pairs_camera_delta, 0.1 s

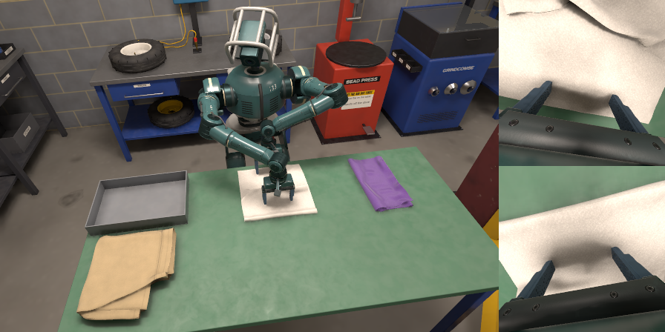R 119 137 1282, 6 72 69, -99 13 -5, 99. L 91 18 1410, 7 84 54, -99 11 -6, 100. Base. Camera 1823, -5 -73 -69

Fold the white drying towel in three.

R: position x=+0 y=+1 z=+1 | L: position x=+0 y=+1 z=+1 | base forward=+0 left=+0 turn_left=+0.0
